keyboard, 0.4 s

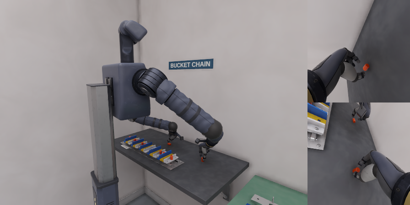R 319 592 1124, -1 100 3, -21 -3 98, 5, tips 16 32 124, 16 59 125, 7 45 63, -10 43 56, -22 42 51. L 122 577 1396, -43 82 38, -66 1 -75, 20, tips 15 -23 124, 15 -71 125, 6 -44 74, -10 -40 66, -22 -39 59. Base. Camera 617, 0 18 98, 100 2 0

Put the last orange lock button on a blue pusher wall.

R> x5 L> d1 f8 i4 j4 x1
